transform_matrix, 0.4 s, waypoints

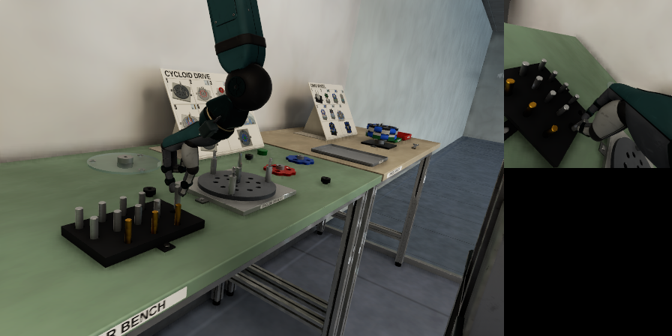R 434 46 66, 4 0 -100, 100 8 4, 0, tips 15 36 124, 16 57 125, 7 44 65. Base. Camera -18 490 297, 53 -81 -27, -81 -57 12
matrix: -0.084 0.996 0.042 0.434 0.996 0.084 0.001 0.046 -0.003 0.042 -0.999 0.066; gripper: 0.000; thumb: 0.015 0.036 0.124; index: 0.016 0.057 0.125; middle: 0.007 0.044 0.065
base: 0.000 0.000 0.000

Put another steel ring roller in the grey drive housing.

matrix: 0.151 0.988 0.037 0.391 0.988 -0.151 -0.004 -0.035 0.002 0.037 -0.999 0.078; thumb: 0.016 0.046 0.121; index: 0.018 0.047 0.122; middle: 0.007 0.045 0.063
